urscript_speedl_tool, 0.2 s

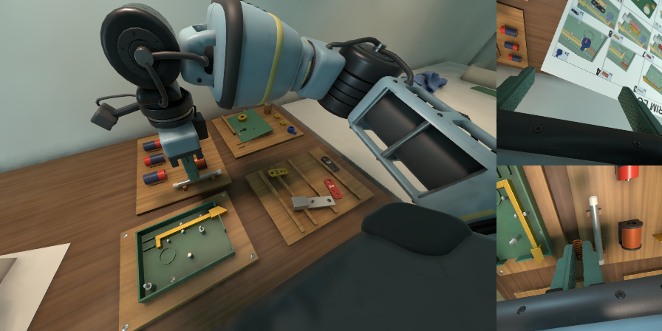R -115 255 219, -1 100 -1, -44 1 90, 11. L -376 27 -1, -19 91 37, -89 0 -45, 110. Base. Head -27 48. Camera 344, 0 74 67, 100 0 0

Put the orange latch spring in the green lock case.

speedl(in_tool([0.186, -0.135, 0.006, 0.01, -0.05, 0.00]), a=5) # right
rq_move(255) # right
speedl(in_tool([0.000, 0.000, 0.000, 0.00, 0.00, 0.00]), a=5) # left
rq_move(0) # left
set_base([0.000, 0.000, 0.00])
set_head([0.00, 0.00])
